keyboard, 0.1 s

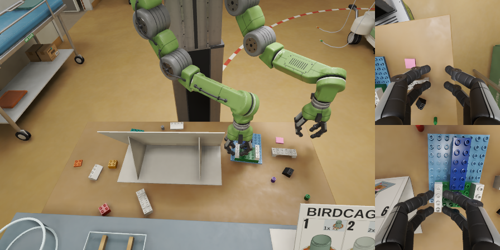R 152 751 553, 0 100 1, 99 0 -14, 17, tips 19 -14 146, 18 18 146, -18 17 146, -18 -16 146. L 437 717 604, 0 100 0, 97 0 -24, 28, tips 18 22 147, 18 -22 147, -18 -22 147, -18 22 146. Base. Camera 802, -5 73 68, 100 7 0

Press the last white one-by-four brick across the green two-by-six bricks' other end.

R> d5 r13 s2 z12
